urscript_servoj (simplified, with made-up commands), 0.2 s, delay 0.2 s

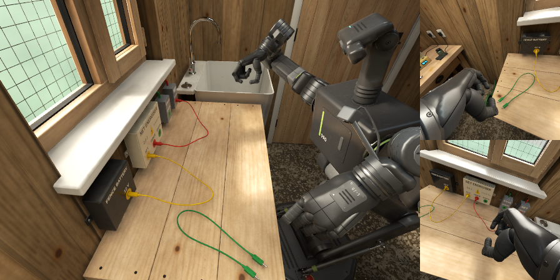R joints 127 76 -61 134 99 -98 87, 356 -249 286, 14 35 -93, 94 -33 2, 13, tips 17 27 107, 17 66 108, 6 44 74, -10 40 66, -22 39 59. L joints 109 80 -53 128 88 -95 79, 408 301 262, 16 -34 -93, -91 -42 0, 13, tips 17 -27 107, 17 -66 107, 7 -43 74, -10 -40 66, -22 -39 59. Torso joints 173. Base. Camera 607 522 641, -11 -78 -62, -99 14 -1
right: servoj([2.2156, 1.3209, -1.0732, 2.3445, 1.7201, -1.7126, 1.5183])
right: rq_move(221)
right: set_thumb([0.017, 0.027, 0.107])
right: set_index([0.017, 0.066, 0.108])
right: set_middle([0.006, 0.044, 0.074])
right: set_ring([-0.010, 0.040, 0.066])
right: set_little([-0.022, 0.039, 0.059])
left: servoj([1.8959, 1.3892, -0.9325, 2.2389, 1.5399, -1.6571, 1.3860])
left: rq_move(221)
left: set_thumb([0.017, -0.027, 0.107])
left: set_index([0.017, -0.066, 0.107])
left: set_middle([0.007, -0.043, 0.074])
left: set_ring([-0.010, -0.040, 0.066])
left: set_little([-0.022, -0.039, 0.059])
set_torso([0.173])
set_base([0.000, 0.000, 0.0000])

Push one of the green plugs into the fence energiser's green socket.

right: servoj([2.1223, 1.0429, -1.1830, 2.3918, 1.5323, -1.5225, 1.6443])
right: set_thumb([0.017, 0.027, 0.106])
right: set_index([0.018, 0.067, 0.108])
right: set_little([-0.021, 0.039, 0.058])
left: servoj([1.8998, 1.3876, -0.9296, 2.2372, 1.5429, -1.6609, 1.3857])
left: set_thumb([0.018, -0.027, 0.107])
left: set_middle([0.007, -0.044, 0.073])
left: set_ring([-0.010, -0.040, 0.065])
left: set_little([-0.022, -0.040, 0.059])
set_torso([0.172])
set_base([0.000, 0.000, -0.0001])
